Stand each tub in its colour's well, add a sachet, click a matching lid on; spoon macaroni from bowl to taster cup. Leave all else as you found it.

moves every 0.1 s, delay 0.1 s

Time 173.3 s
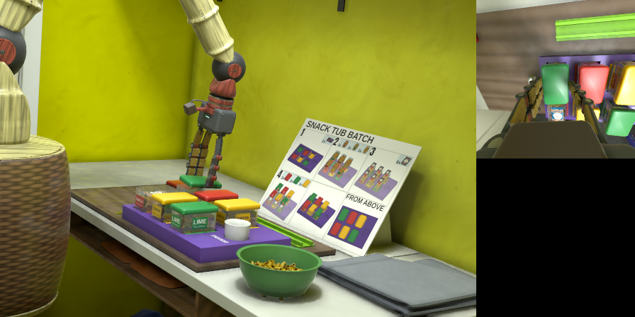C511 R488604731485599506556513418059e439457690

R493498500
R494499500
R496500500499500498500
R497501499498500495500
R497502499497500493500
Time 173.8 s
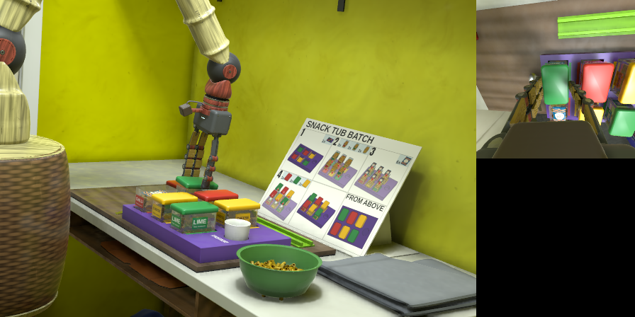C511 R486605732487599506556512418059e438456691

R496501499497500493500
R497501500497500494500
R498502499498500495500
R500505499499500497500
R501507498
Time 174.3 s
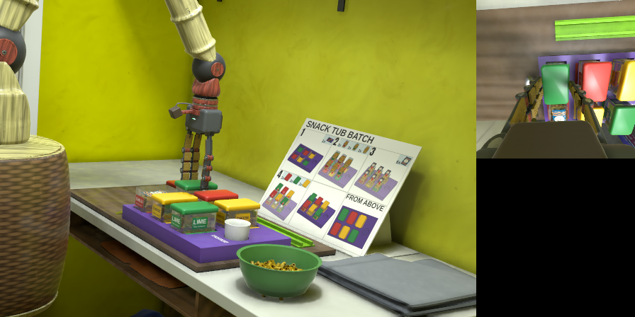C511 R485606732499600501557502418059e433454693

R501510498
R501514498
R501514498
R500513499
R500508499
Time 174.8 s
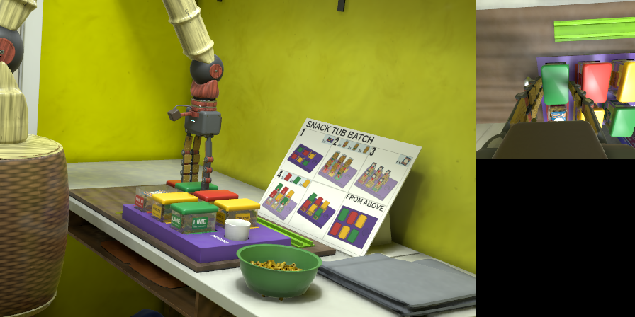C511 R485607732500600501557501418059e434456694

R500502498
R500496498
R500491498
R500491498
hold
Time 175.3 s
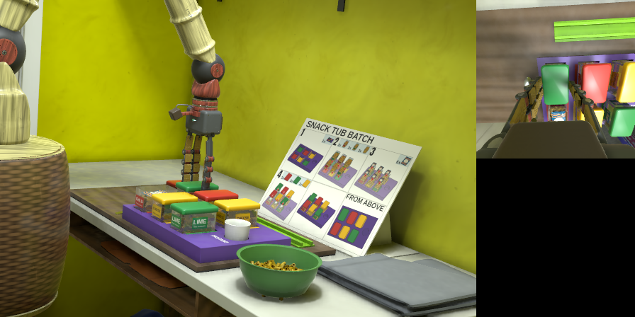C511 R486607732499600501557501418059e434455693

hold
hold
R500498499
hold
R500502499
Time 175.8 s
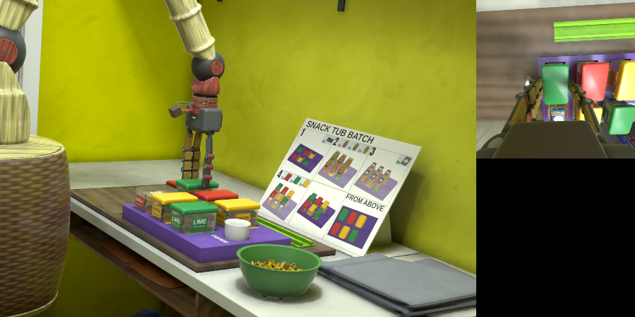C511 R486606732500600501557501418059e433454693

R500507499
hold
R500502499
hold
hold
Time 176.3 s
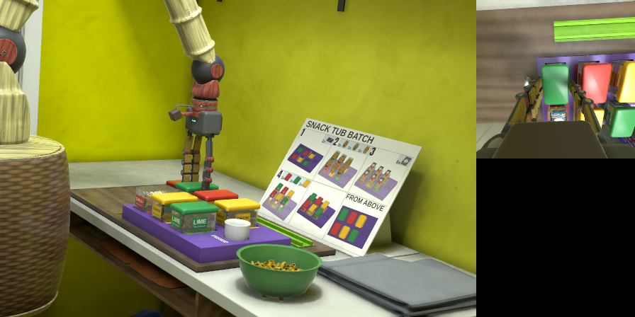C511 R486607732500600501557501418059e434455693

R499500498500500500510
hold
hold
hold
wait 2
R500498499
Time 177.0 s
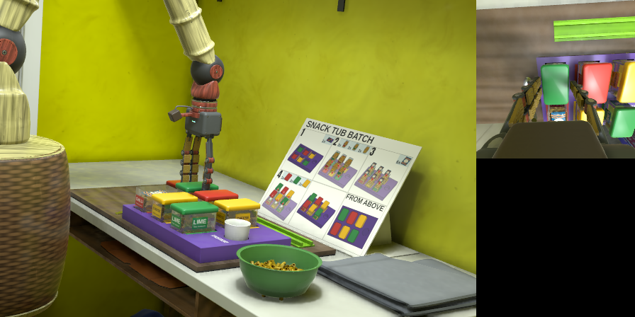C511 R486608732500600501557501418069e434455693

hold
R500492500500499500500
R499482501
R498476508500495500500
R496478517500490500500
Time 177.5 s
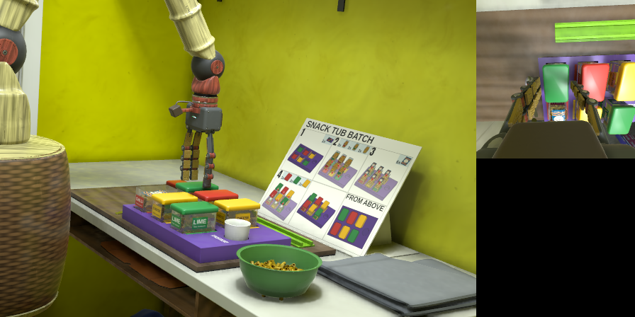C511 R486604733500600501558501418069e433454693

R495487527500485500500
R495496532500482500500
R494502534500481500500
R494502533500481500500
R494502533501481500500
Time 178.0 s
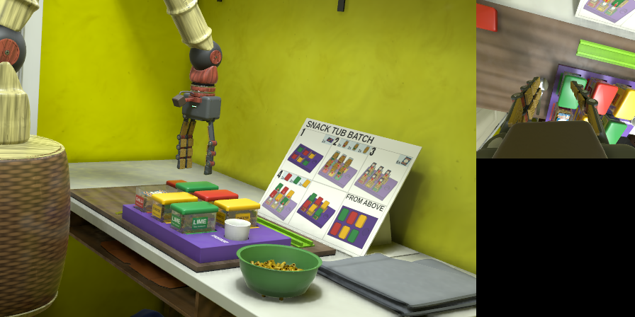C511 R483601748500600500578500438069e430454698

R494503533501481500500
R494505533501481500500
R494506533501481500500
R494507533501481500500
R494507533501481500500
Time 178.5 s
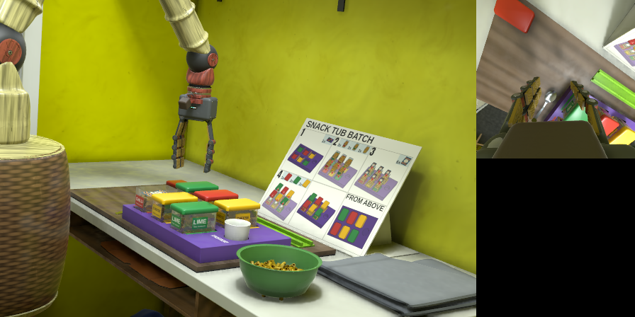C511 R480603765500600500595500468069e430459708

R493508533500481500500
R494507533501482500500
R494508533501482500500
R495507533501481499500
R494508533501481499500
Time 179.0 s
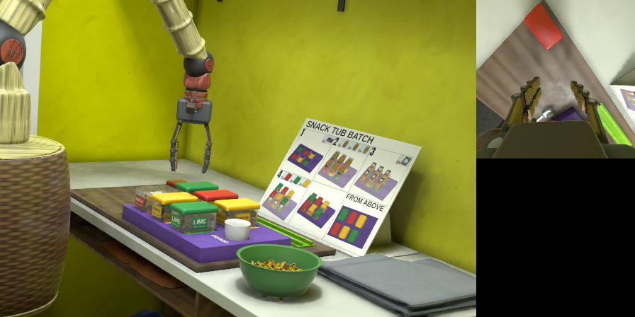C511 R477608783499600500600501501069e430468719

R493508533501481500500
R493508533501481500500
R494507534501481500500
R494507533501481500500
R495507533501481500500
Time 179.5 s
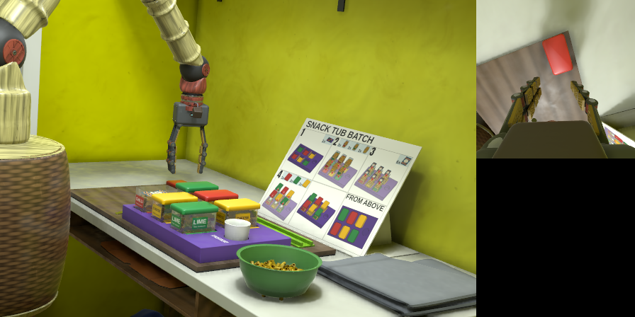C511 R474613801500600499594501534069e429478730

R494507530501483499500
R495506526501485499500
R496503518501489500500
R498500508
hold
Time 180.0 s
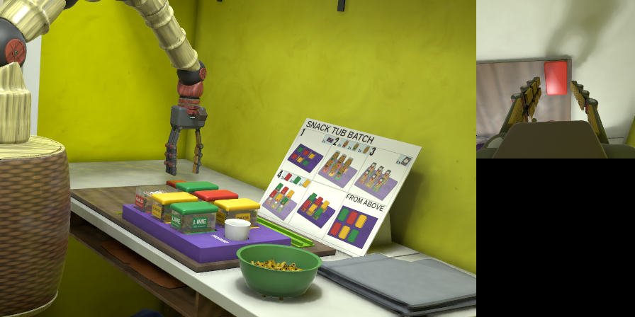C511 R472617814500600500582501557069e427488738

hold
R500498498
R500504499
R500513500
R500520500
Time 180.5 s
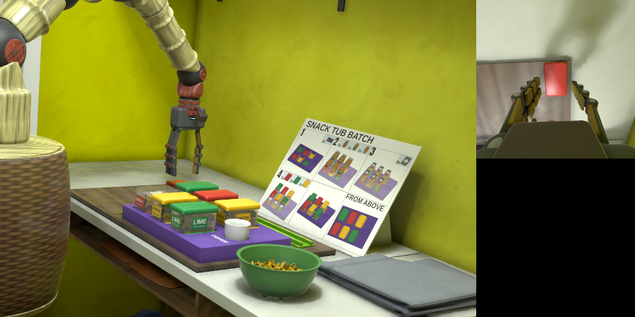C511 R472618814500600500582500557069e428489738

R500521499
R500515499501500499477
R499506498
R499500498
hold
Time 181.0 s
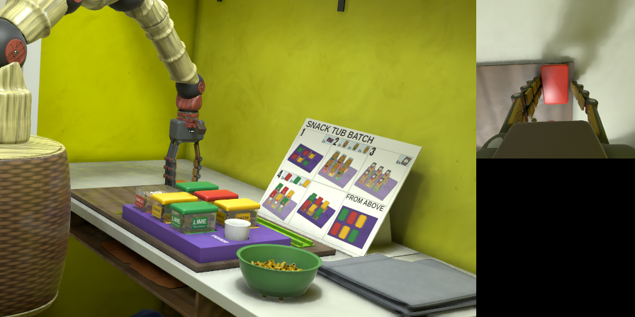C511 R472627815500600501582499557069e428494740

hold
hold
hold
hold
hold
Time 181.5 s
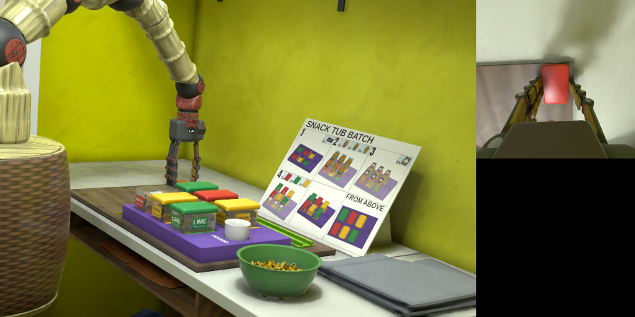C511 R472626815500600501582499557059e428494740

R499486498
R499474496500501500500
R499464487500506501500
R498467474499511502500
R497474463499515502500
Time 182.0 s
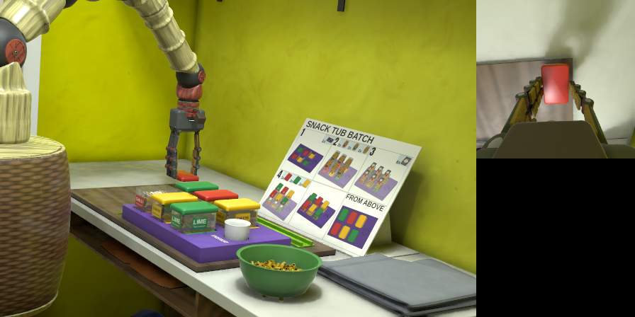C511 R472617812500600501585500553059e427488737

R497483457499518502500
R496488455499519503500
R496489455498520503500
R496489456498520503500
R497489456498519502500
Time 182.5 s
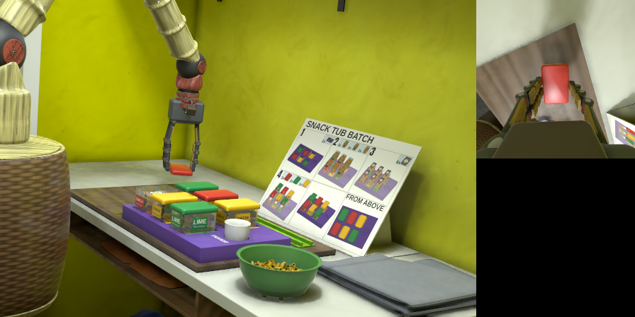C511 R470610791496600500597503523059e427472725

R496489455498519502500
R496489455499519502500
R496489455499520503500
R497489455499520503500
R497489455498519503500
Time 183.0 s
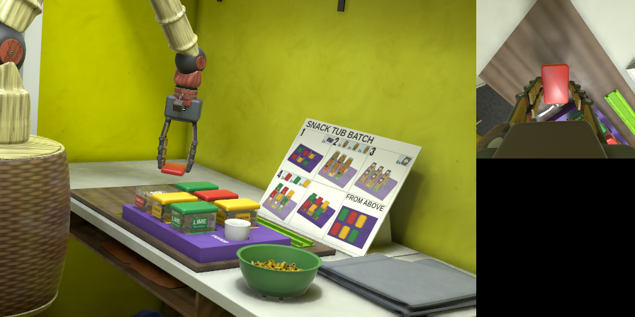C511 R468605768493600501599507488059e426461712

R496490455498519502500
R496490455498519502500
R496492455499519502500
R496494455499519503500
R497496456498519502500
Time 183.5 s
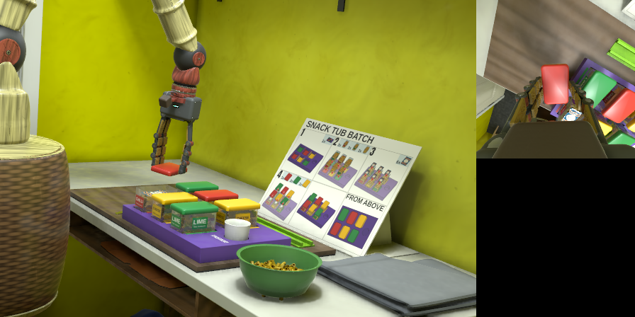C511 R467601746490599503589511456059e425452699

R497497456498519502500
R496498456498519502500
R496498455499520502500
R497497457499519502500
R497497462499516502500
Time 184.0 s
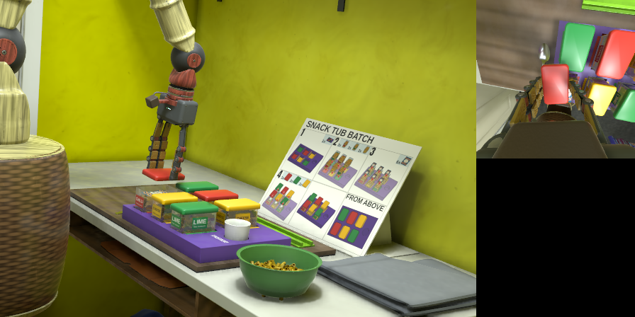C511 R465600724487599505568513428059e424446686

R497498470498513502500
R498499483
R500499494499502500500
hold
hold
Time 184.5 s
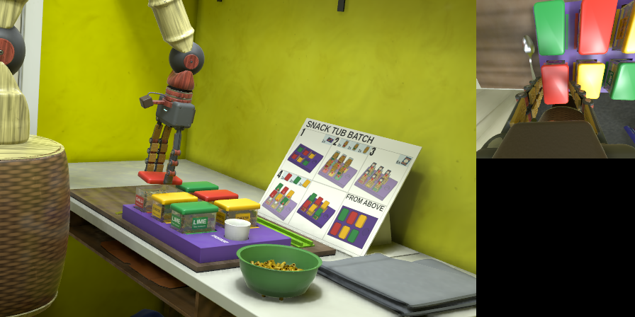C511 R464600714486599506556513418059e424444680

R499504500
R499509501
R499511501
R499509501
R497505500
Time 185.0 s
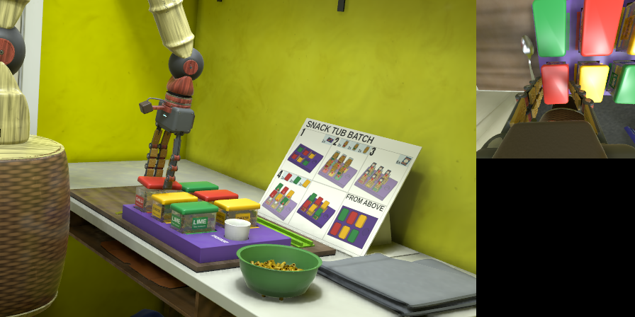C511 R464604715486599506556513418059e426446681

R495500500
R493498499
R493498499
R495500499499500498500
R497501500498500496500
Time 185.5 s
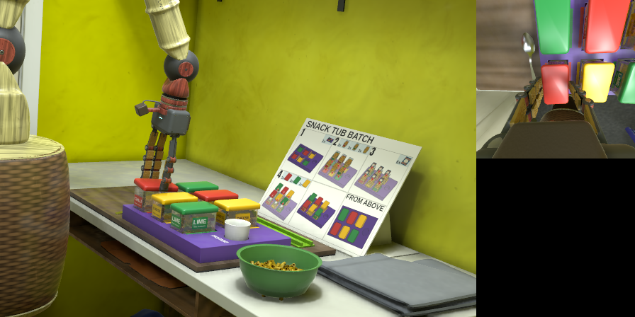C511 R462605715487599506556512418059e425447682

R497502499497500494500
R497502500497500494500
R497502499498500494500
R497502500498500495500
R499504499
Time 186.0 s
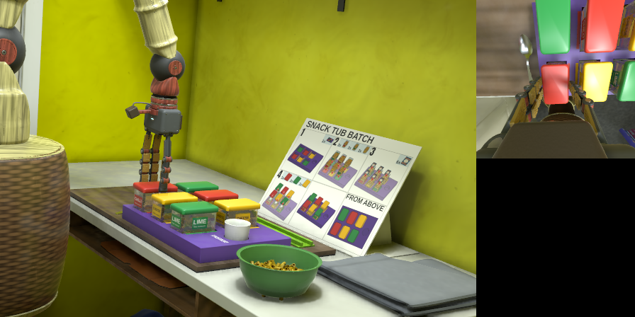C511 R461606716499600502557502418059e421446684

R501508499
R502511498500500500500
R501514499
R500514499
R500513499
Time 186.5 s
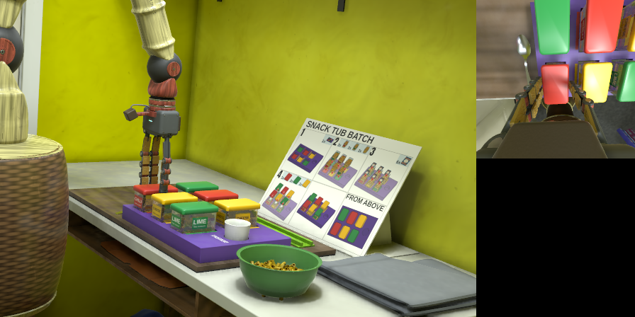C511 R461608716500600500557500418060e422447686

R500507499
R500501499
R500495499
R500491499
R500490498
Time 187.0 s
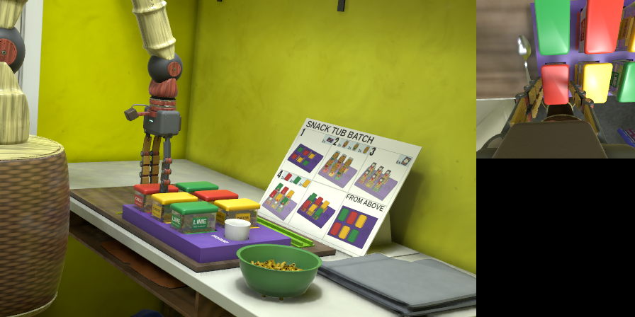C511 R462607716500600500557500418059e421446685

hold
hold
hold
hold
R499503499
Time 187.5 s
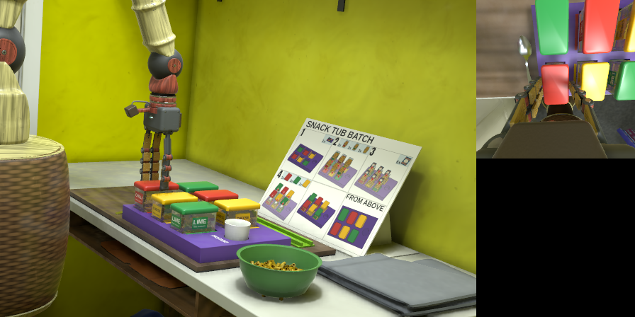C511 R462605716500600500557500418059e420445684

R499507499
R499506499
R500502499
hold
R500499498
